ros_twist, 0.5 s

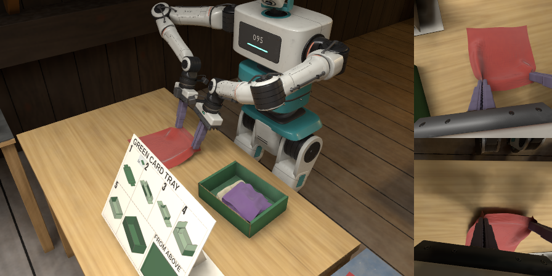R 356 -212 46, 31 4 -95, 19 98 11, 2. L 386 -55 47, 30 -16 -94, -19 -98 11, 3. Base. Camera 1053 871 920, -50 -64 -59, -79 62 0

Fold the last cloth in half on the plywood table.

right_twist: {linear: {x: -0.018, y: 0.052, z: 0.114}, angular: {x: 0.05, y: 0.17, z: 0.16}}
right_gripper: {position: 0.003}
left_twist: {linear: {x: -0.042, y: 0.055, z: 0.116}, angular: {x: 0.01, y: 0.14, z: 0.12}}
left_gripper: {position: 0.003}
cmd_vel: {linear: {x: 0.000, y: 0.000}, angular: {z: 0.000}}
